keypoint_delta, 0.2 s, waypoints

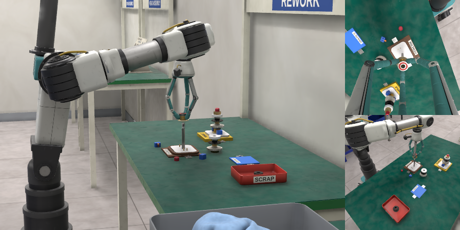R 38 398 2042, 0 100 0, -69 0 73, 22, tips 0 -17 199, 15 9 199, -16 9 199. Camera 533, 0 19 98, 100 0 0

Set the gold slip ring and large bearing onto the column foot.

R500503499490500512511500490t500509497i487492495m513492495
